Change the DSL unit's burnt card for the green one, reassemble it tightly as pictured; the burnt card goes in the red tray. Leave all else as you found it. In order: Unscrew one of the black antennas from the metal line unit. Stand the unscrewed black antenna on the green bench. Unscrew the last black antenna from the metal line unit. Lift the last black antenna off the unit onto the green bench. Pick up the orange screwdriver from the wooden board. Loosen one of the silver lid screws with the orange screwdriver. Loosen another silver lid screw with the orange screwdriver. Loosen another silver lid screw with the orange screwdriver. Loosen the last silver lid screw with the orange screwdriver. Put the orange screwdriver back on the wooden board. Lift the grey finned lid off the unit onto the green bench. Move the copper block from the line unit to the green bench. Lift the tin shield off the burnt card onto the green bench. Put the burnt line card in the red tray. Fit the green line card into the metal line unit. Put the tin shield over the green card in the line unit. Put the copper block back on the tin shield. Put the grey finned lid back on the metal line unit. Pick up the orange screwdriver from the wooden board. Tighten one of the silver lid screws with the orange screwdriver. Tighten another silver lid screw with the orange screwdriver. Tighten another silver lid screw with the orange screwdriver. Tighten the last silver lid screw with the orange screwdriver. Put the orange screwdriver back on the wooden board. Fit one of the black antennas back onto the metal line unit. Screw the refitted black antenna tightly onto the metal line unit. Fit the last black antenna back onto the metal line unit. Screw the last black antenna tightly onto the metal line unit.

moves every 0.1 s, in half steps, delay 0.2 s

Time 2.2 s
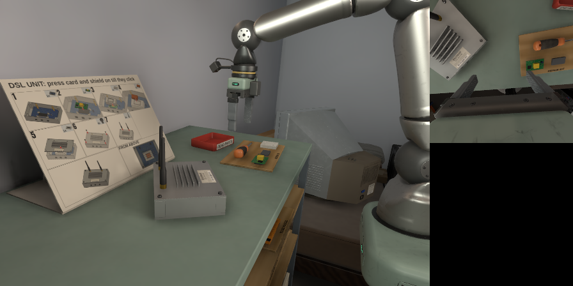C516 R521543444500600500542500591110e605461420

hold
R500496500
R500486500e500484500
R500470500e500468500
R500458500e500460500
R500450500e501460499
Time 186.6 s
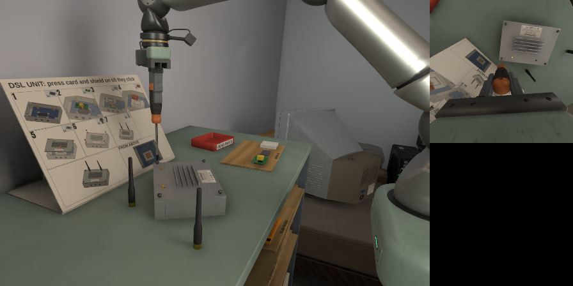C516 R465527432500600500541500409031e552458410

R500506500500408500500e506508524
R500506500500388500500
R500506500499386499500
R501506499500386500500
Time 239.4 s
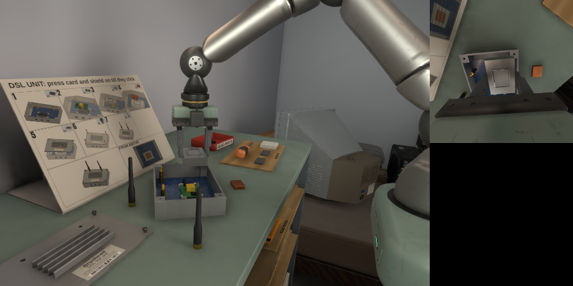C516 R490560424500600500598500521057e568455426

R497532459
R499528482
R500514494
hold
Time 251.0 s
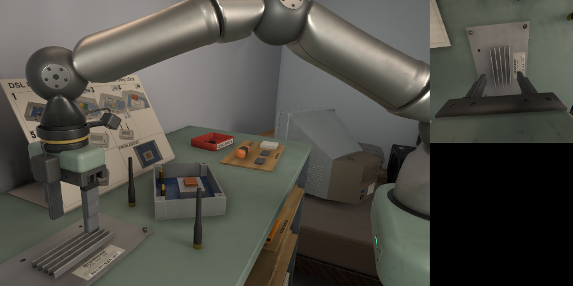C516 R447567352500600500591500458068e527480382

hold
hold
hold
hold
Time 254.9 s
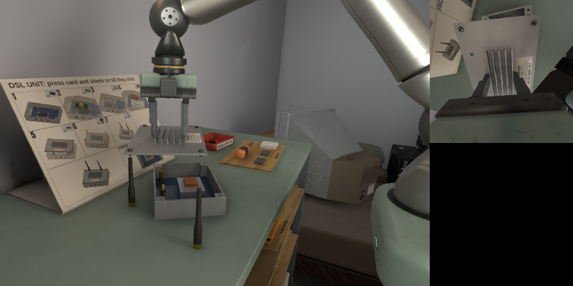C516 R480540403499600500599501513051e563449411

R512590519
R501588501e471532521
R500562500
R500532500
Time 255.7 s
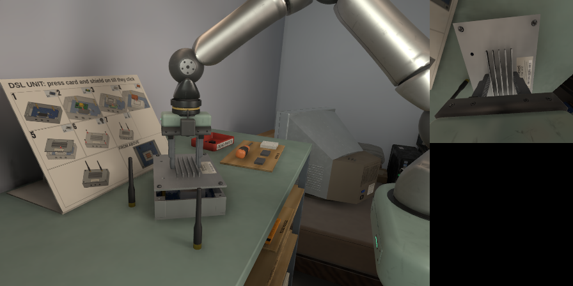C516 R486562412500600500598500521051e562455420

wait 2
R500504497
R500510497
R500512500
R501508501
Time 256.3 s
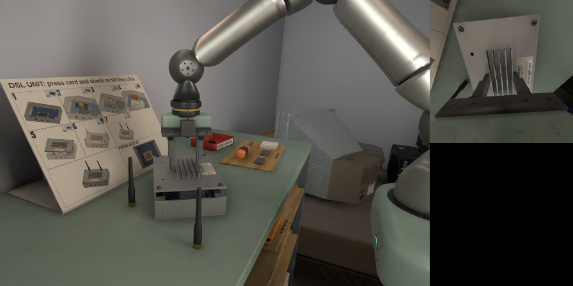C516 R486563411500600500598500521051e562455420

R500506500
R500504500
hold
hold
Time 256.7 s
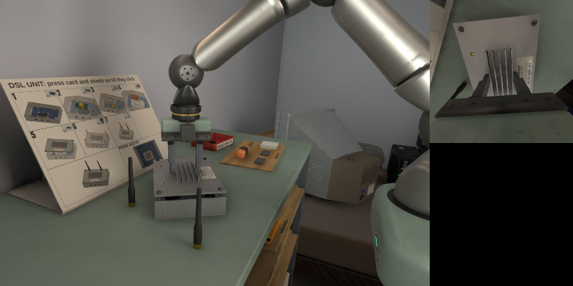C516 R486565412501600500598500521051e561456420

hold
R500502500
R500508500
R500510500
R500508500501498501518
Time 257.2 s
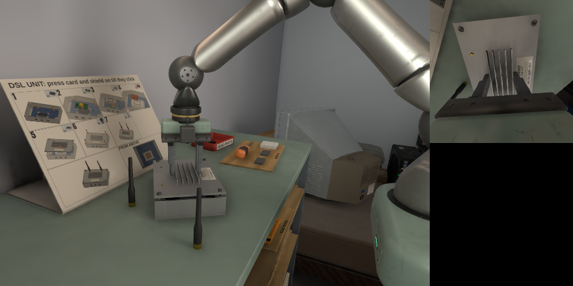C516 R486566412500600500598500521051e560456420

R501504499
hold
hold
hold
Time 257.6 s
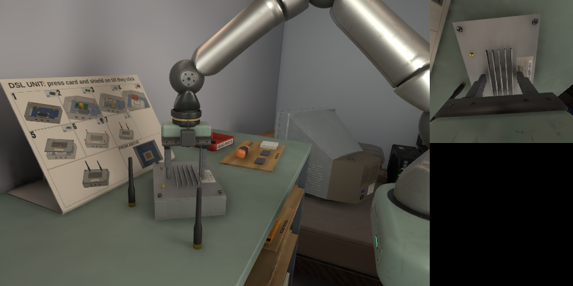C516 R486568412500600501598500522069e560457420

hold
R501480501496494498500
R505462506493486498491
R515460519485466495500e531506539
R526468531478446491500e531526564
R535482547474436486500
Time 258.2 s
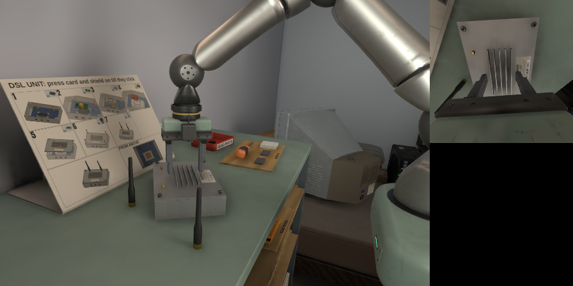C516 R487564412500600498596500526060e562456421

R542494551474432481500
R543502556475428476500
R544502557478428474500
R546500561483428472500e478552529
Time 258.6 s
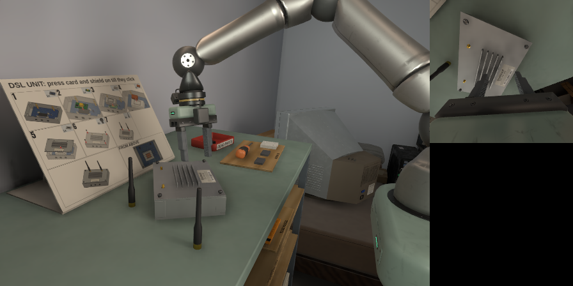C516 R494559421515597483574500567060e567463435

R546498564488428470500e474546519
R545498567493430469500
R544498565496428466500
R541498568501428466500
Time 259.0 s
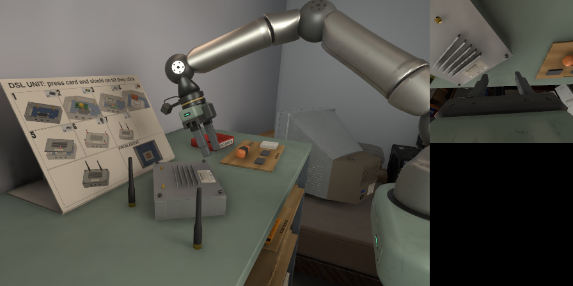C516 R504559435544589487528500596060e563474442

R538498571507428466500e480492475
R538496574511428468500e486480473
R535494574515428469500e499476479
R534494575518426472500e509472486
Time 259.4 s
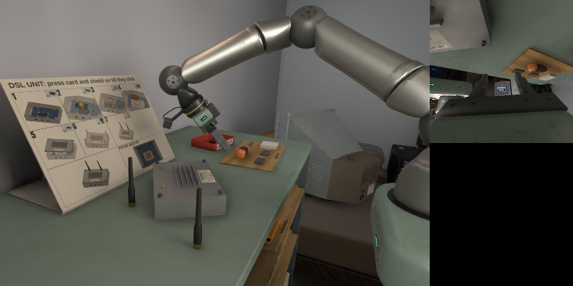C516 R513559450564575516475501597060e558477439

R528494572522426474500e516468488
R523494569526428478500e520464487
R519496562526434484500e525466488
R515496549520450489500e524472494
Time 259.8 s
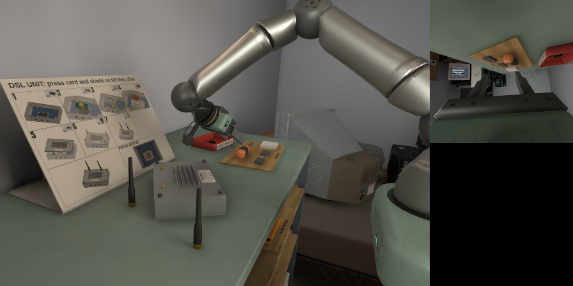C516 R520557464560559553433501574060e559471436

R514496536513468493500e521480499
R510498523506484497500
R505500512
hold
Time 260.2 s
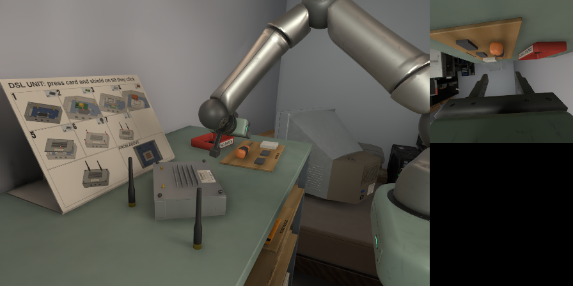C516 R524556477535541584408500538060e564465435

hold
hold
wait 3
R507522510500496500500
R512544519
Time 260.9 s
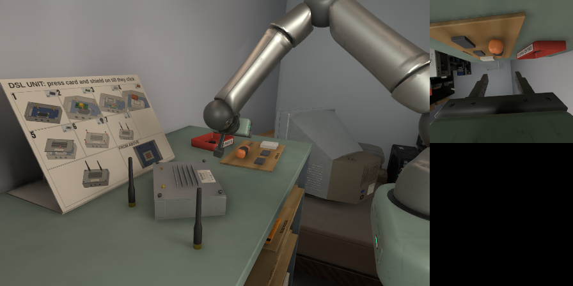C516 R525556479533541585407500536060e565465435

R516558523500496500500
R516562523500496500500e493540528
R513558520e493540528
R508548514
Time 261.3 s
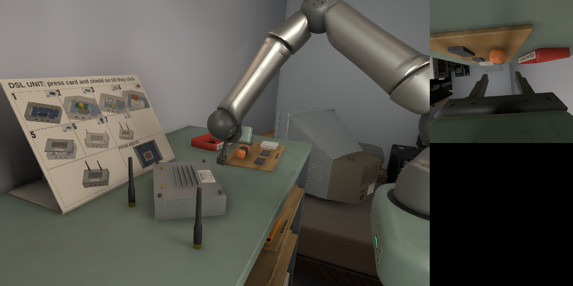C516 R527564482531541586406500534060e564469438

R503528506
R501514501
hold
hold
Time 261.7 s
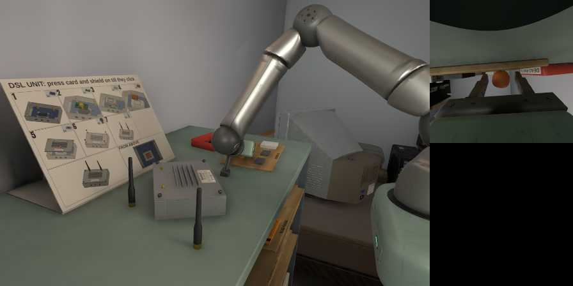C516 R529575485530541586406500533060e562476443

R500498500500500500460
R500500500500500500460
R500500500500500500460
R500500500500500500490
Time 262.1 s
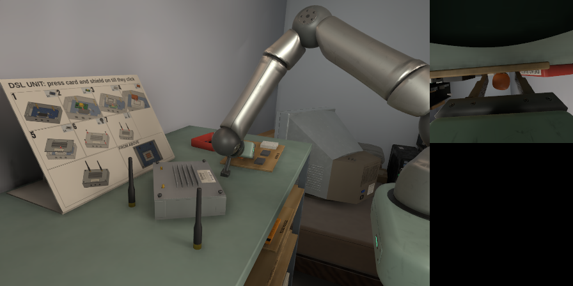C516 R529575485530541586406500533060e562477443

R500500500500500500490
R500500500500500500490
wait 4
R500466500499500501500
R500430500494500503500e538442482
R501398501483500505500e568412473
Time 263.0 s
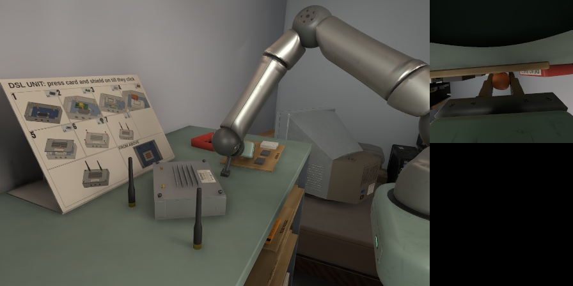C516 R529575485530541586406500533032e562477443

R500382503470500509500e592396461
R497372494457502515500e604396450
R489376485447500519500e605414449
R480382469433496524500e602438460
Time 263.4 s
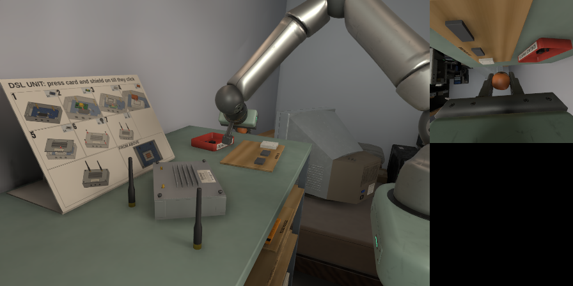C516 R529555486528553580406501533032e575459437

R472388455420492528500e592468488
R466400458410488529500e572508531
R463418469404486529500e544550574
R461442479403486527500e510586602
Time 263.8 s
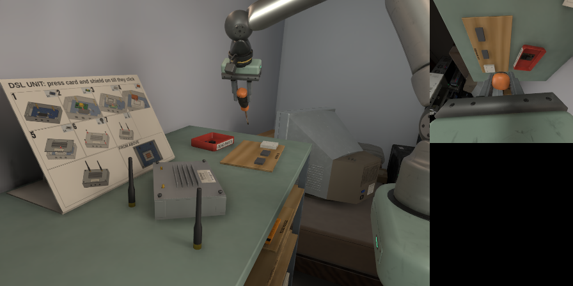C516 R524526478512592537404501529032e597445429

R456462476409486522500
R446484441440486512500
R436498401474486505500
R434500378493486501500
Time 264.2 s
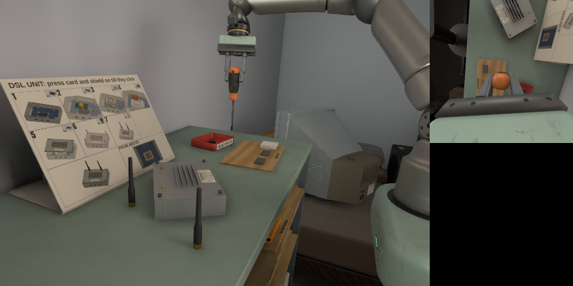C516 R515514472494595471402500518032e601460447

R435506383497488500500e460492483
R445524399500490500500e464500490
R458542422500492500500
R476538457
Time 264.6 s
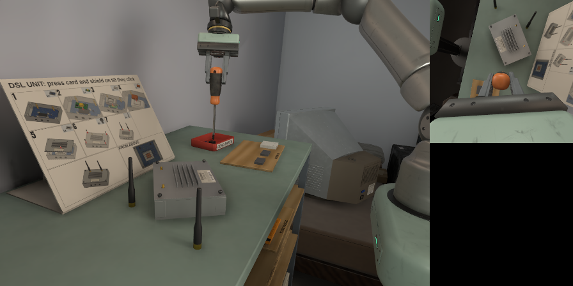C516 R501515446497594465400500508032e592461446

R492524486
R500510500
hold
hold
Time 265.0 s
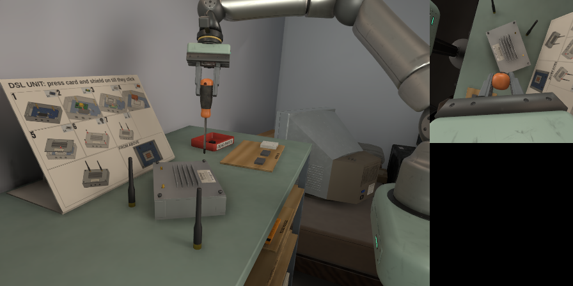C516 R497522438498594465400500506032e587462445

hold
R501512501500500500509
R501526501
R501526501
R500520500
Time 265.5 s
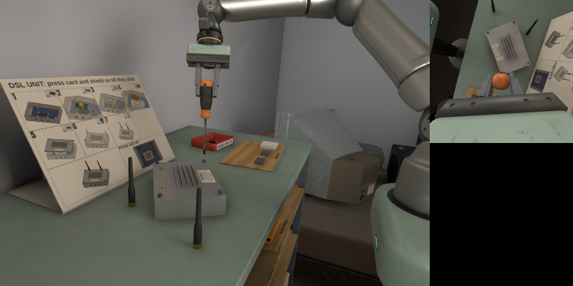C516 R497523438498594465400500506033e587462446

R500510500506500500500
R500508503513500499500
R500508503520500498500
R500508503526500498500
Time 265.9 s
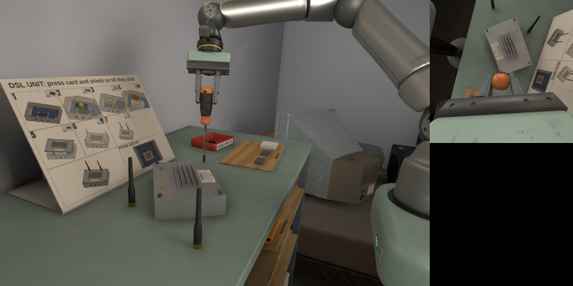C516 R497527438498594466400500506033e587463446

R500506503528500498500
R501506501527500497500
R501504501526500498500
R500504503523500498509
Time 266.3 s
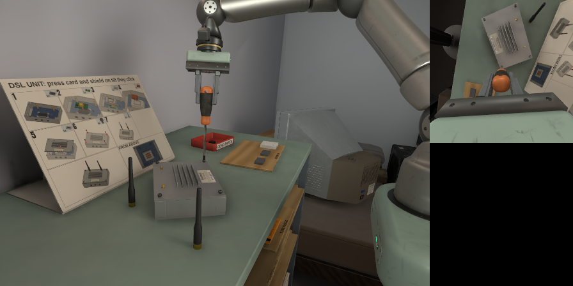C516 R497527439498598482400499506032e587457441

R500502503517500498500
R499500501510500499500
R501500501
hold
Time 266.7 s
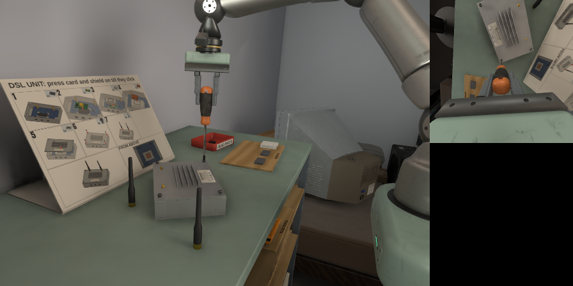C516 R497528439500600499400500506032e586452435

hold
R500500500501500499500
hold
hold
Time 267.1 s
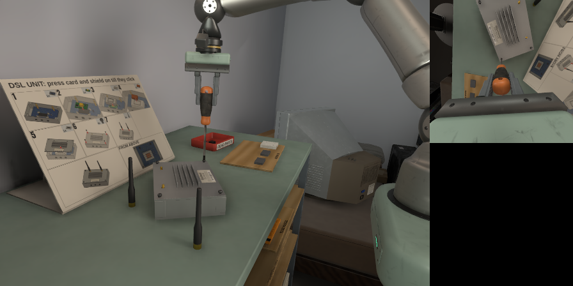C516 R497528439500600500400500506032e586452434

hold
R500500500500500500490
hold
R500504500
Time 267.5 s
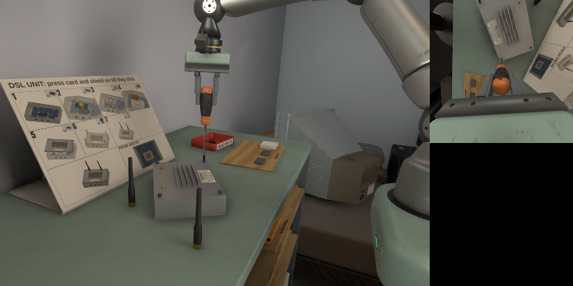C516 R497528439500600501400500506032e586452434

R500506500500508500500
R500506500497550500500e498494491
R500506500497594500500
R501506499500614500500
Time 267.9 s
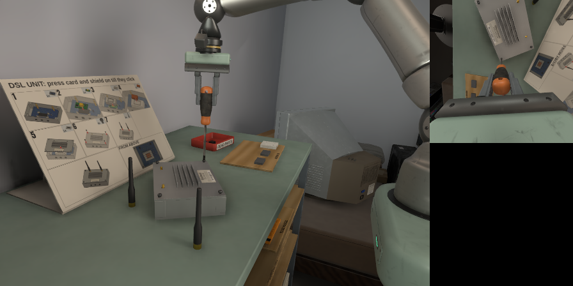C516 R497528439500600501401500513031e585452434

R500506497500618500500e492480464
R499506499500618500500
R500506500500610500500
R500506500500570500500
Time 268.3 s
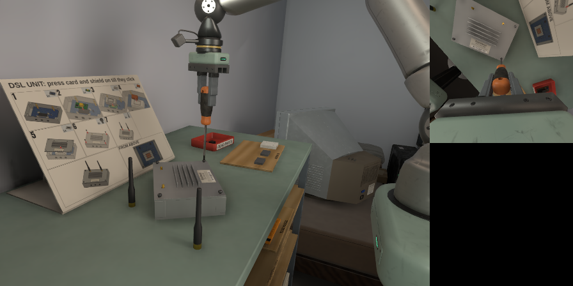C516 R497528439500600500445500583031e584447427

hold
R499504501500504500500
hold
R500504500500510500500
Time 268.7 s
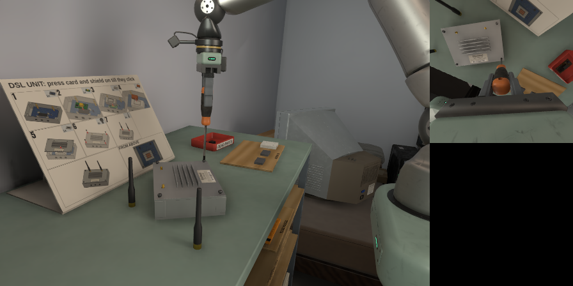C516 R497528439500600500483500599031e582445422

R500504500501550501500
R501504499501592501500e494488479
R500504497501612499500
R499504499500618500500
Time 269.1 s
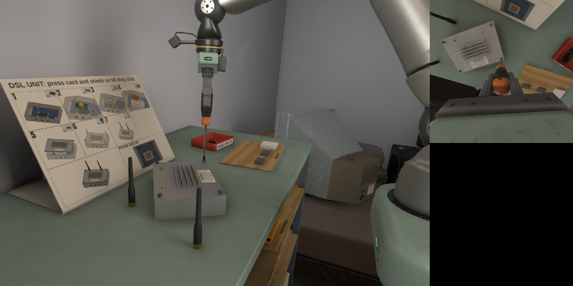C516 R497528439500600500509500600031e582444420

R499504499500618500500
R500504500500618500500
R499504501500618500500e489496480
R499504501500618500500
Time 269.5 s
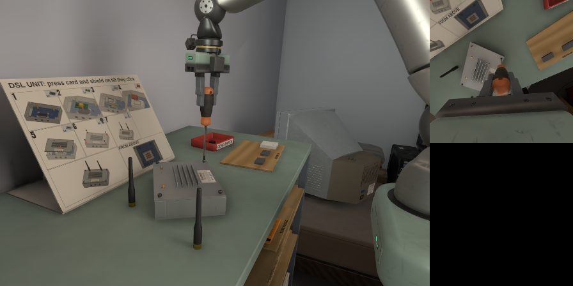C516 R497528439500600500576500565031e580442414

R499504501500618500500
R499504501501616499500
R499504501501618499500
R499504501500618500500e491498484
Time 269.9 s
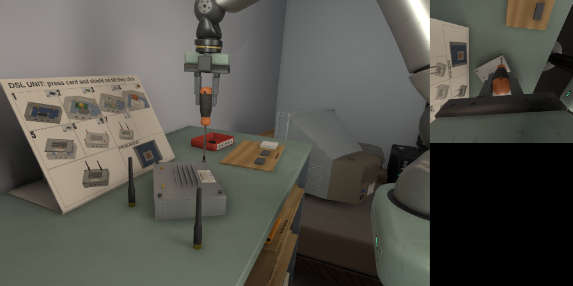C516 R497528439500600500598500482031e577441409

R501502501500618500500
R501498501500604500500
R500490500501534499500
R500482500501456499500
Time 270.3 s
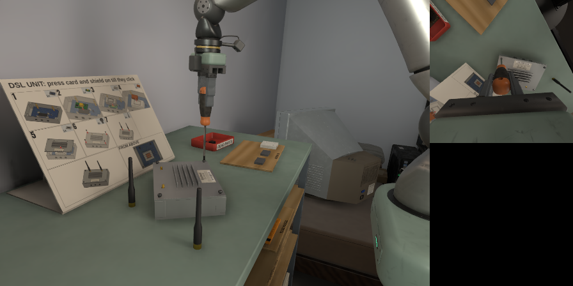C516 R497528439499600500539500408031e575440405

R500486500500410500500
R500496497500390500500e512502522
R501500499500384500500
R503500500499384499500
